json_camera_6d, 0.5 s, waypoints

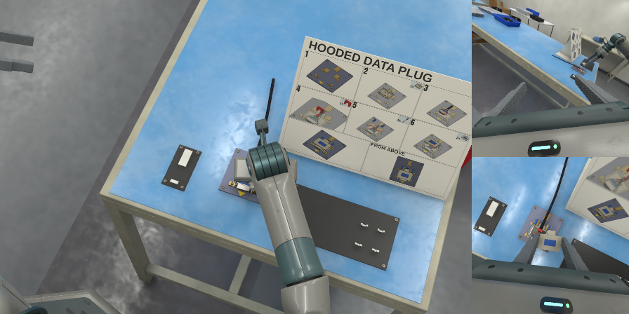R 62 48 1428, 1 14 99, 100 4 -1, 59. L -483 -241 1435, 92 10 38, 25 57 -78, 128. Base. Camera 2102, 1 -46 -89
{"right": {"position": [0.062, 0.048, 1.428], "rotation": [0.039, -0.989, 0.140, 0.999, 0.038, -0.011], "gripper": 0.059}, "left": {"position": [-0.483, -0.241, 1.435], "rotation": [0.297, -0.812, -0.502, 0.254, 0.574, -0.779], "gripper": 0.128}, "base": [0.000, 0.000, 0.000]}

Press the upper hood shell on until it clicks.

{"right": {"position": [0.026, 0.040, 1.456], "rotation": [0.329, -0.937, 0.118, 0.938, 0.310, -0.154], "gripper": 0.047}, "left": {"position": [-0.483, -0.242, 1.436], "rotation": [0.296, -0.812, -0.503, 0.254, 0.574, -0.778], "gripper": 0.128}, "base": [0.000, 0.000, 0.000]}
